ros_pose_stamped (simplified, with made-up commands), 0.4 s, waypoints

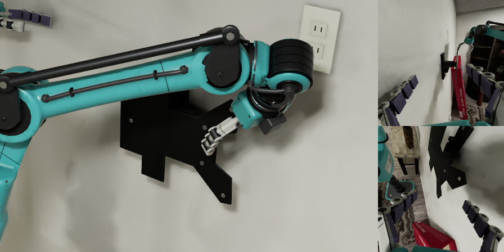R 458 -428 1729, 30 57 -77, 95 -24 19, 111. L 420 137 1804, 46 -89 -7, -87 -46 16, 116. Camera -358 -1055 2237, 67 61 -43, 69 -72 6
right_pose: {position: {x: 0.4584, y: -0.4281, z: 1.7286}, orientation: {x: -0.721, y: -0.604, z: -0.314, w: 0.129}}
right_gripper: {position: 0.1110}
left_pose: {position: {x: 0.4201, y: 0.1372, z: 1.8035}, orientation: {x: 0.654, y: -0.328, z: 0.551, w: 0.402}}
left_gripper: {position: 0.1160}

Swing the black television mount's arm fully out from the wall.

right_pose: {position: {x: 0.4949, y: -0.3770, z: 1.7108}, orientation: {x: -0.663, y: -0.713, z: -0.183, w: 0.135}}
right_gripper: {position: 0.0930}
left_pose: {position: {x: 0.4200, y: 0.1377, z: 1.8036}, orientation: {x: 0.653, y: -0.329, z: 0.551, w: 0.402}}
